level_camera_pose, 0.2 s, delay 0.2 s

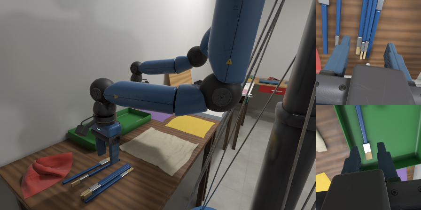R -132 324 929, -11 99 8, -84 -14 53, 30. L -153 345 470, 0 100 0, 79 0 -62, 58. Base. Camera 456, 1 32 95, 100 -4 0
R467581482489599508416486553030 L462586368500600500579500438058 B500500500

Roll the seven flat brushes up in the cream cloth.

R467586482 L462591368
